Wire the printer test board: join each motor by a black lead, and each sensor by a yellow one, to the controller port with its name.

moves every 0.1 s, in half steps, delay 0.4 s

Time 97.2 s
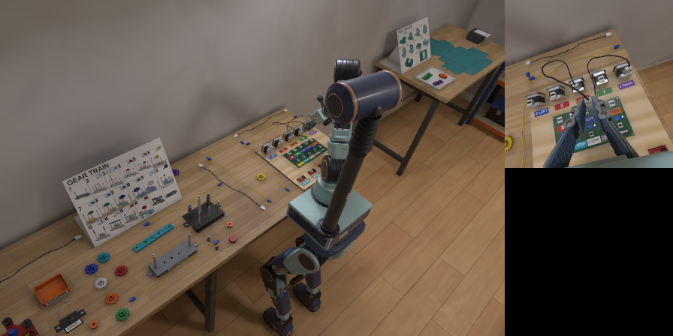C545 R599815639468586539578501563016e599685563

R499544511
R494544508
R493536507
R494526505
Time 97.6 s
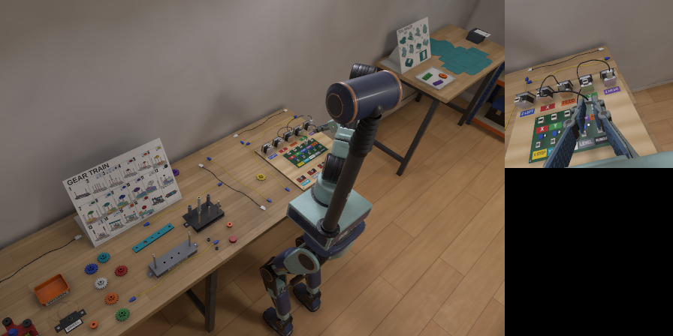C545 R612820642454572552575500566016e616694570

R496518504
R499510501
hold
R500500500
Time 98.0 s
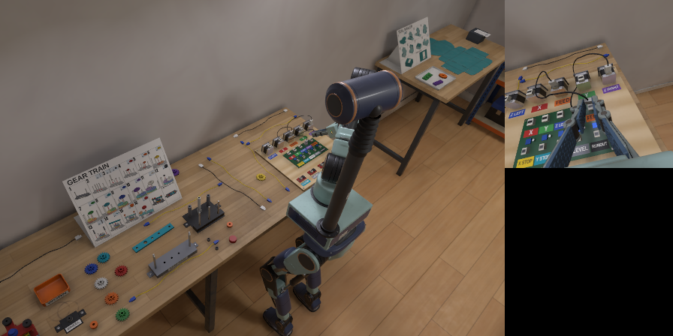C545 R611829644453571553575500566016e619701576

hold
hold
hold
R499508501488498508500
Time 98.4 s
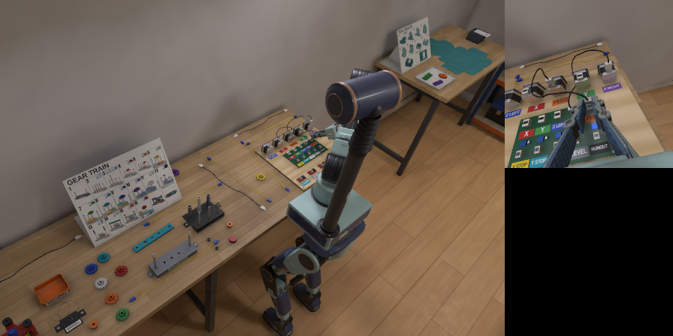C545 R611831645454571553575500566016e619703577

R499514501477498513500
R500516500481498509500
R499510499493500504500
R501508499
R503508500
R500508500
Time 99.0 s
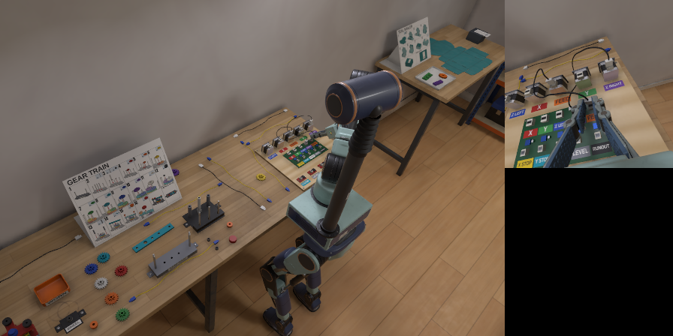C545 R611833645450573546574509566016e619705579

R500510500
R500512500
R500514500
hold
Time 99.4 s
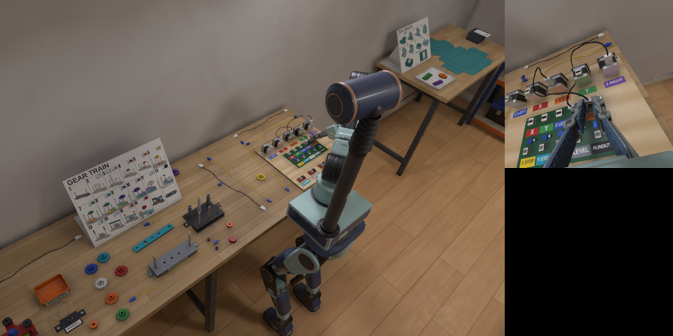C545 R611835645448573544574513566016e620707580

hold
R496520498508500488500
R496526496517500480500
R498530494512500484500
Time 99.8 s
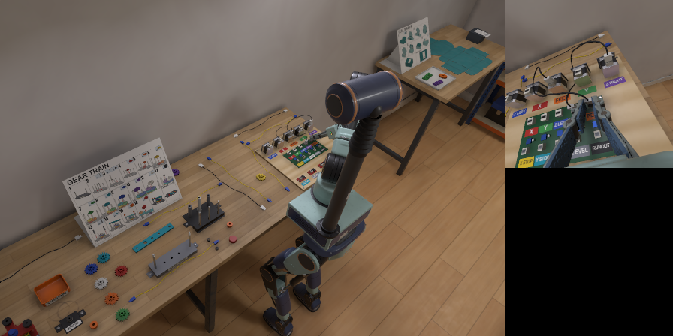C545 R611835645448572545574513566016e621708581

R499530496
hold
hold
R499514496
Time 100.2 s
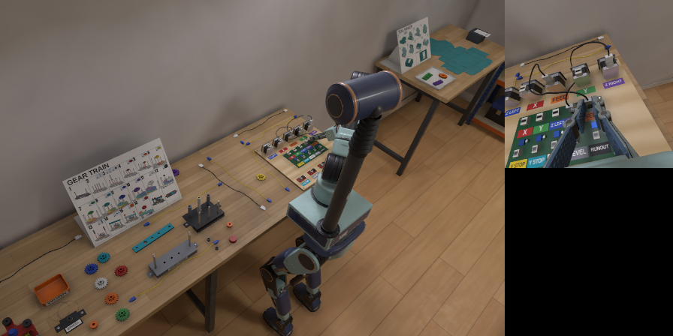C545 R611836645453572551575502567016e620706580

R499504496
R499498496
R499494496
hold
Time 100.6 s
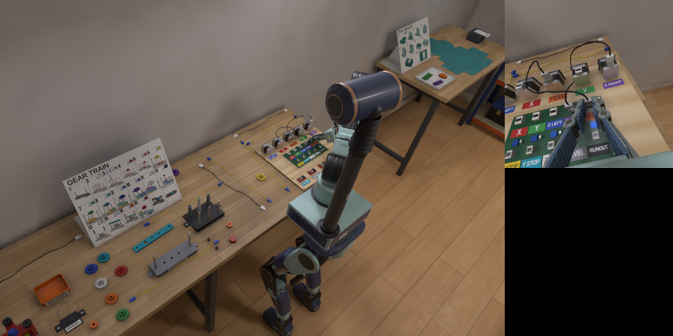C545 R610837645453571552574499567016e621707580

R499494496
hold
hold
R500496497500500500510
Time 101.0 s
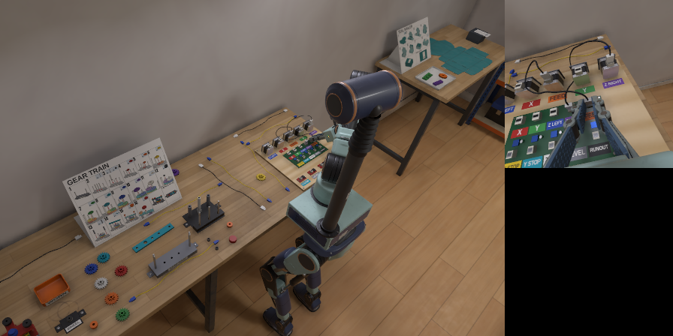C545 R610837645455573551575500567016e620705579

R500500500
hold
R501498499
R505496493
R512490487
R521482476
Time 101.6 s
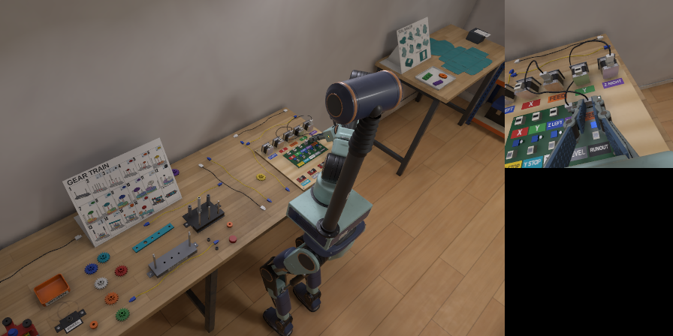C545 R610837645455573551575500567016e619705580

R529470469500500500506
R533446465
R532424466500498500500
R527408468
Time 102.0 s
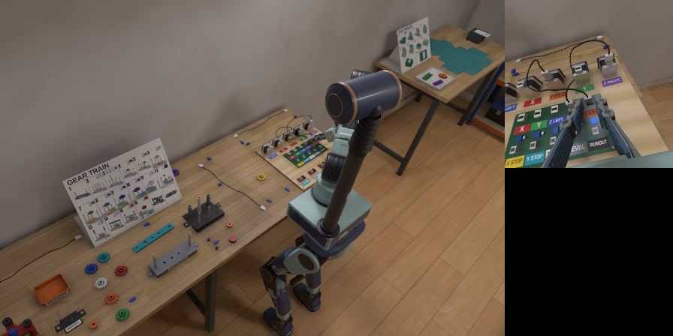C545 R613835642455573551575500567026e620703578

R526406469
R520422477
R514448485
R507474493
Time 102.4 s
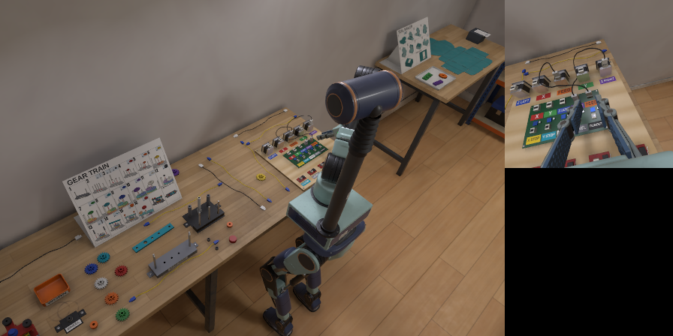C545 R619822635455573551575499567032e620695571

hold
hold
hold
R498490504
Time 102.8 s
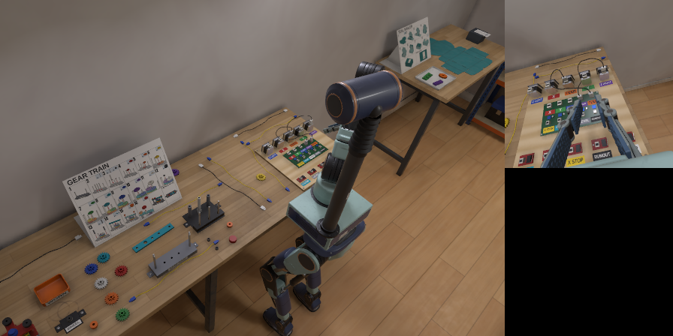C545 R623807631455573551575499567032e617684558

R494476508
R487452512499498499500
R478434514497496497500
R462420512496488496500
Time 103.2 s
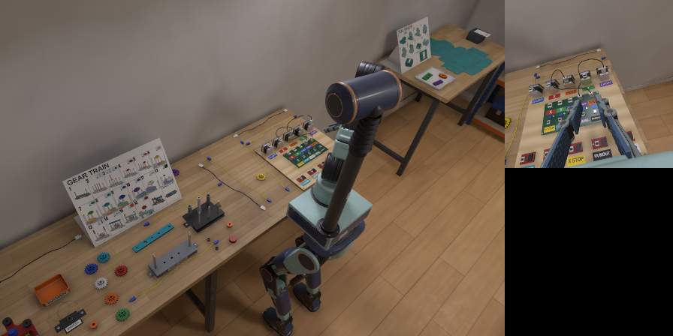C545 R623807631455573551574500567032e617684558

R447418507492478491500
R435432502488464484500
R428450497484454479500
R433468500483450472500
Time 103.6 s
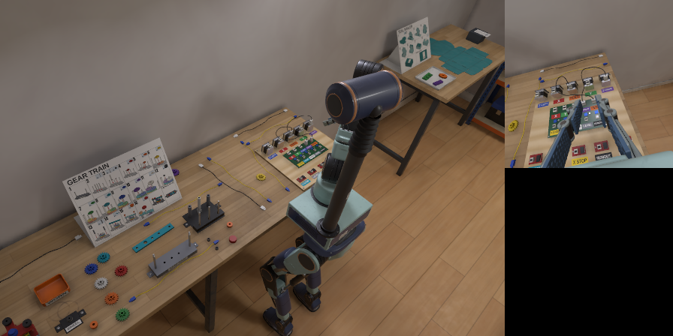C545 R618793634454575548572499570032e611678551

R443480508482446465500
R452490516487446461500
R460496525491448460500
R463500536494448457500
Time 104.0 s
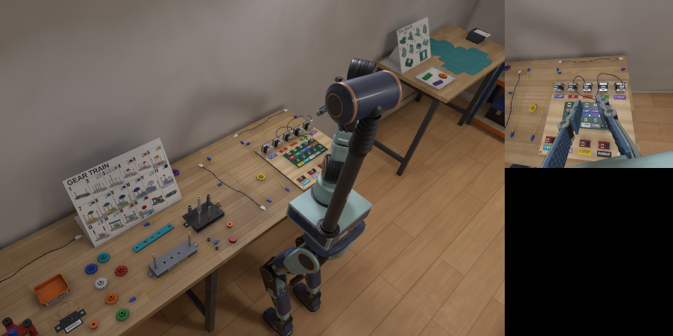C545 R605781634454584528551499586032e605676547

R460504552498450456500
R458510573503450455500
R461514591507450456500
R466520606512452457500e430568560
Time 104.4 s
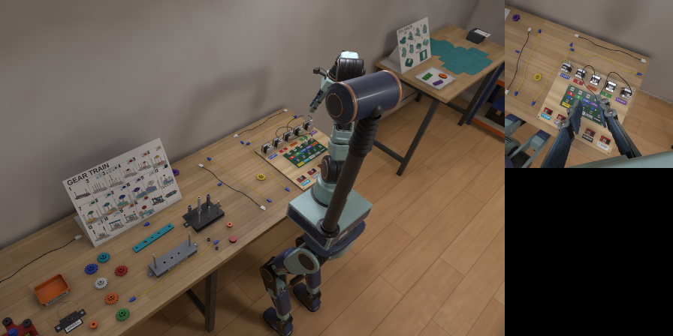C545 R595779639475597504513499599032e596679554

R471526614517454456500
R474532615521456457500
R477542612525458459500
R477558601528460465500
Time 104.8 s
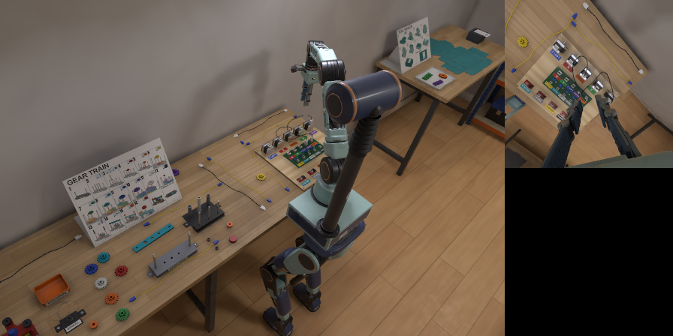C545 R587781656508600502475500597032e584689567

R472574586527460470500
R471592569526460475500
R467604556525462480500
R469608549524466484500
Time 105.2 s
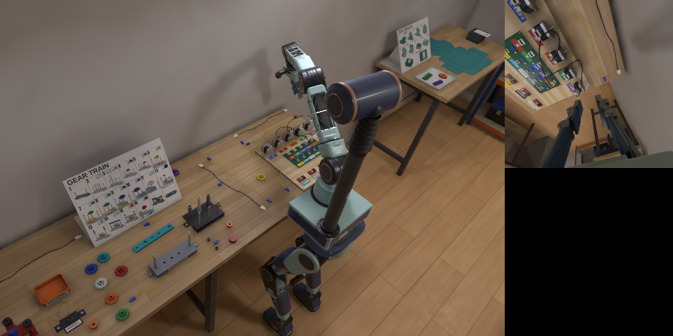C545 R581789680535591522445501583032e570706578

R473602542519470488500
R481592536515478492500
R490580531510486496500
R497562524506492498500
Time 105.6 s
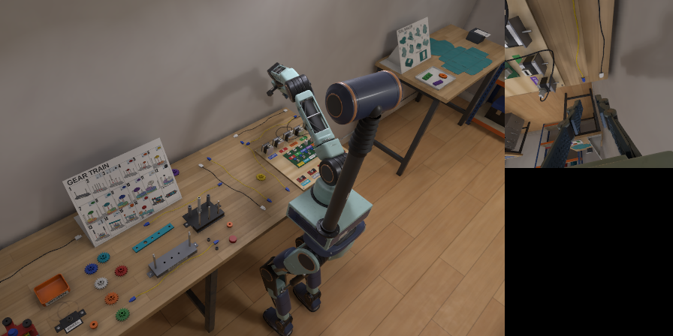C545 R574808695541578548424501564032e559718581

R503546516
R502528509
R501516504
R501508501
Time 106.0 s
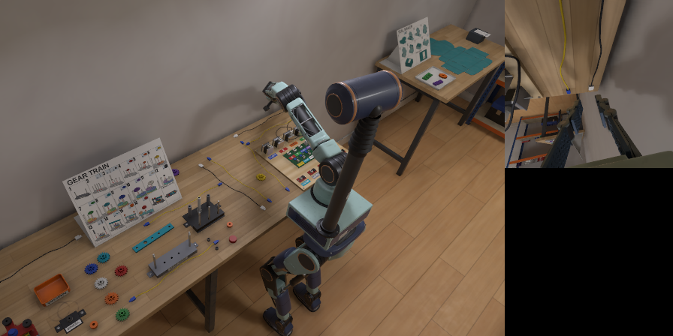C545 R570827702537571560415501553032e552733583

R501502501
R501500501
hold
hold
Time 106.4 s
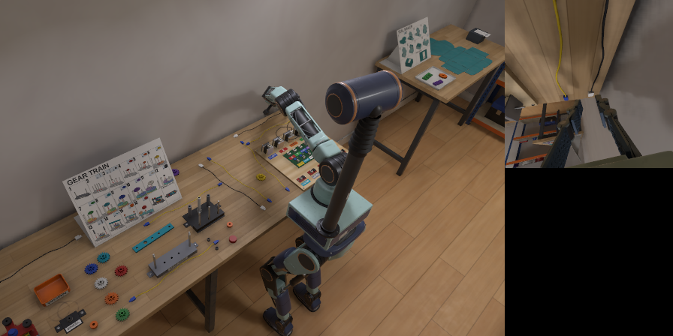C545 R570832704537570560415501552032e553739585

R505504509
R512512519501500501500
R519522534
R521530545500498503500
R521532545
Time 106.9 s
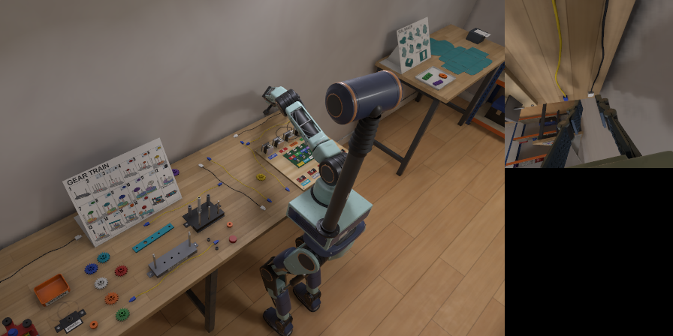C545 R570832704537570560415500552032e553740586

R518530538500498500500
R510526526
R506522516
R505516509
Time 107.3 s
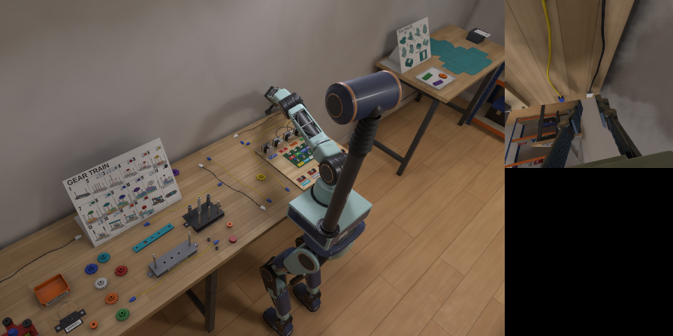C545 R573837711536571561414500552032e559748590

R502508506
R501504501
hold
hold
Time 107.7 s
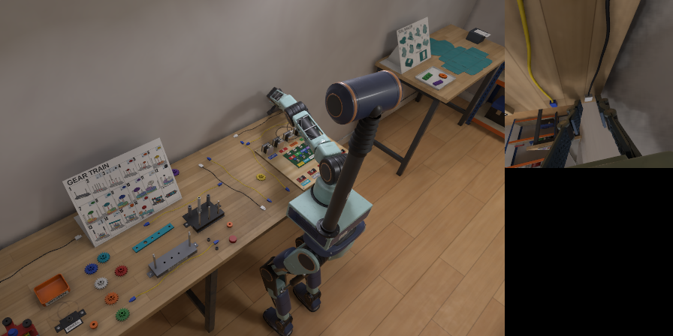C545 R576843716536571560414500551032e566761594

hold
R500504500501500501468
hold
hold
hold
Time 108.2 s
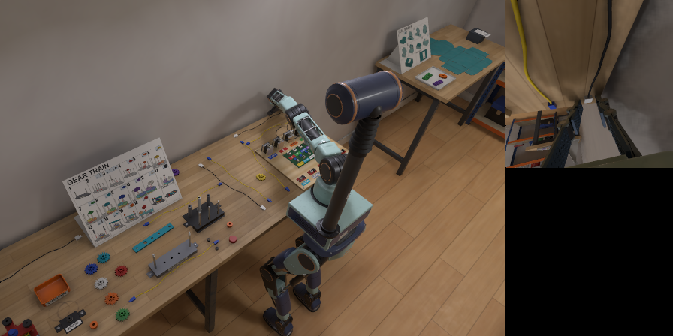C545 R576843717536571561414500551032e567762594

hold
hold
hold
hold
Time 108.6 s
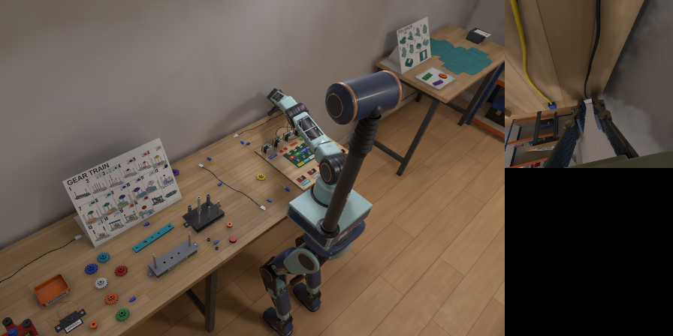C545 R576843717536571561414499551017e567762594

R500500500
R500494497
R499486493
R496480487
R491472481
R487466474500500500500
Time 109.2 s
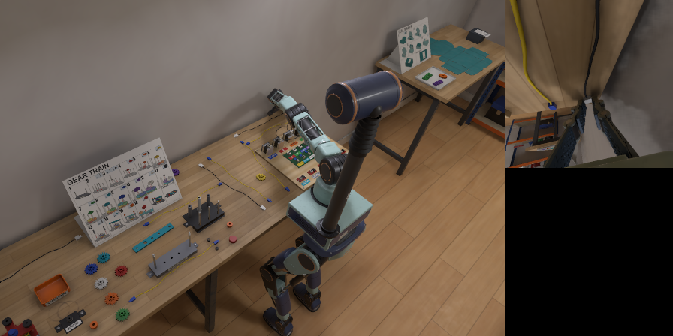C545 R576844717535571561414499551016e567761594

R479456465
R474450459500500500500e454430466
R467442451
R462436445500500497500
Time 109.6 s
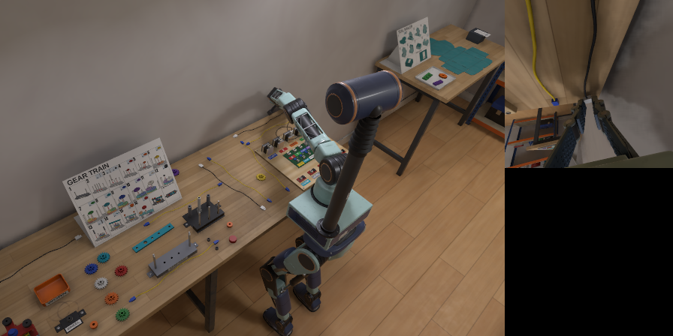C545 R576840715535571562414499551016e563753592

R454428439500498497500
R449424433
R442420429
R438418427500500497500
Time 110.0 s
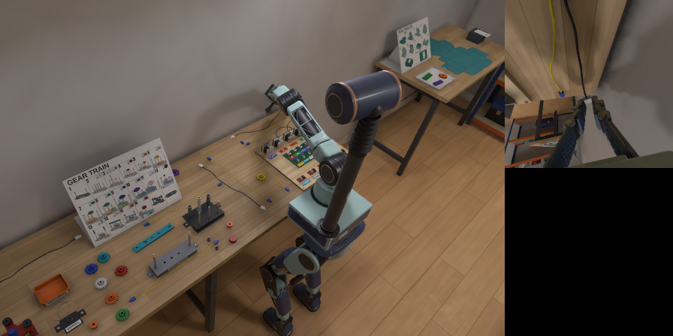C545 R570829706534570562414498550016e554737585

R436418425
R435420424500498497500
R436418425
R435416427501500499500e487448423
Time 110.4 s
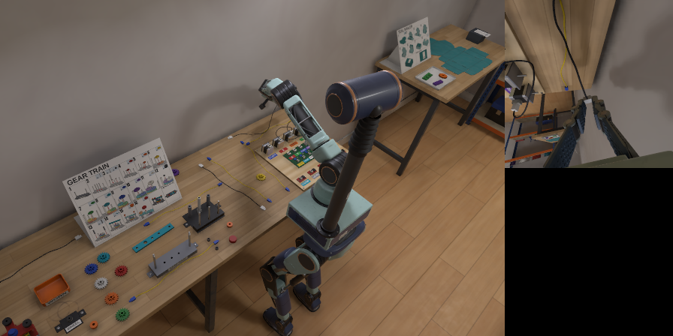C545 R559812692534570563413498549016e545720572

R438414427e493452426
R440412430499502499500e504456438
R446408436497504500500e511458450
R447404437496506501500e517462458
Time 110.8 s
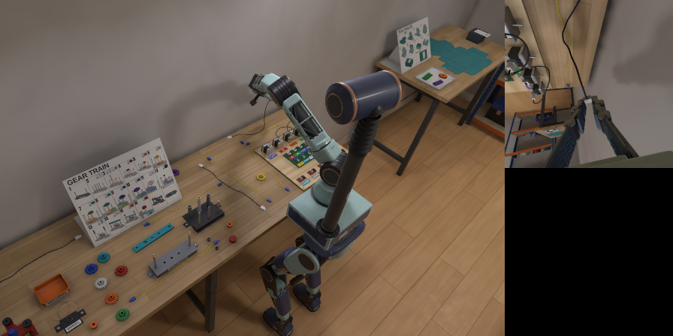C545 R545795676534569564412499548016e540705555

R454406436491508502500e522466467
R461408435487510506500e525470477
R473412433482512510500
R481416428479514513500
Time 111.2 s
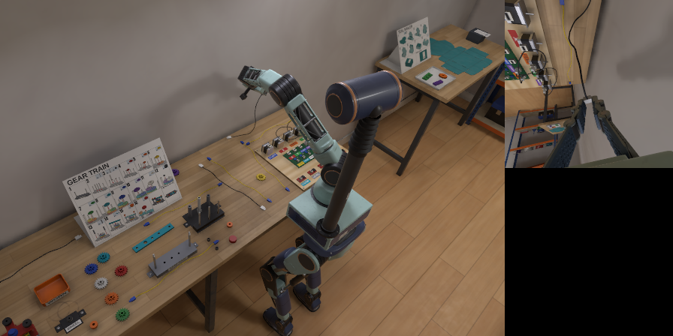C545 R533776661534569564413498549016e540695541

R489426421475518514500
R494432415474520515500
R498442413473518518500
R501450414475518520500
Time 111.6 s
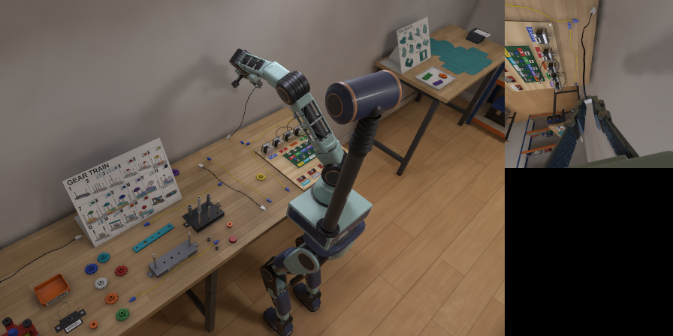C545 R524754645534577554417498556016e548686534

R505462415476518518500
R506474420478516517500
R504484427482512516500
R504488435485510513500
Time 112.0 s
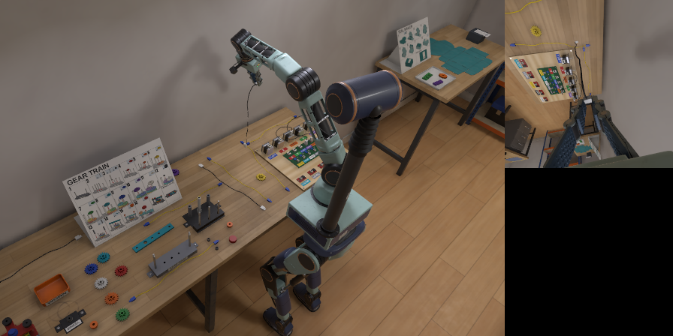C545 R522742629530588537424498565016e553682532

R502492448488510511500
R498494459493508507500
R499496472494504502500
R498498483497502500500
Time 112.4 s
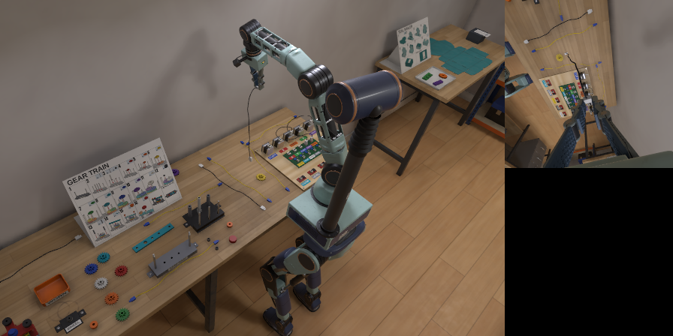C545 R523737612520596521432498574016e563676528

hold
hold
R500500500
hold
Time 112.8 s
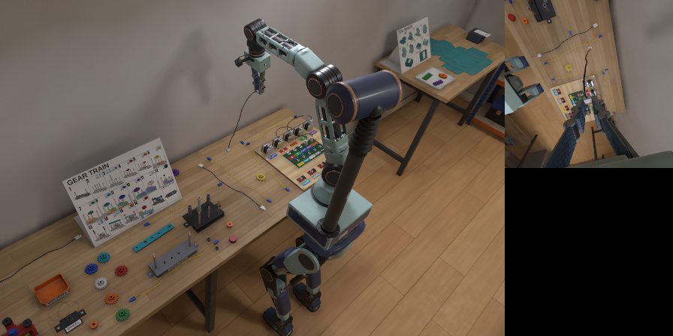C545 R523735602516598514437499577016e568673525

hold
hold
hold
hold
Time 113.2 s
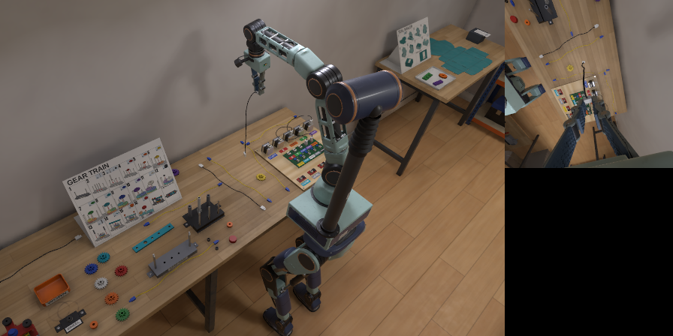C545 R523735602516598514437499578016e567673525

hold
hold
hold
hold
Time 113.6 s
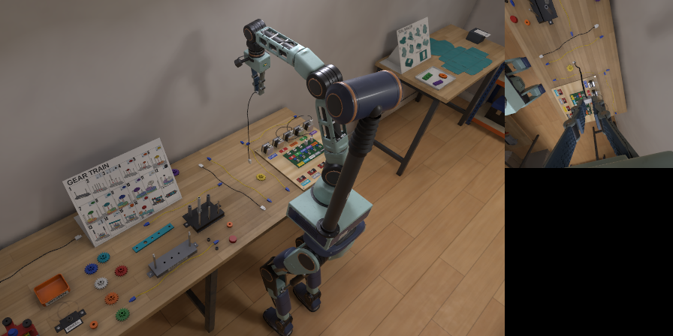C545 R523735602516598514437499578016e568673524

hold
hold
hold
hold
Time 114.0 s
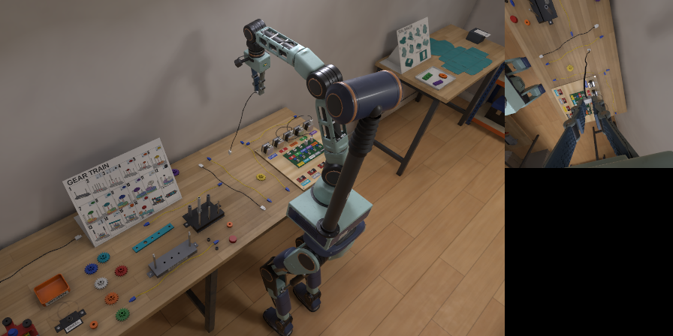C545 R523735602516598514437499578016e568673524

hold
hold
hold
hold
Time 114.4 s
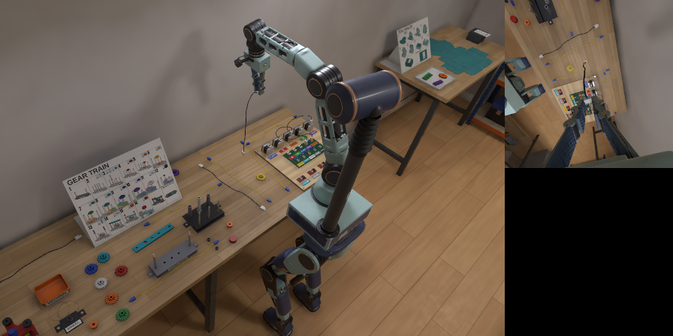C545 R523735602516598514437499578016e567673525

R497500497500500503500
R491500492498502504500
R482502486496504504500
R474506480494506505500
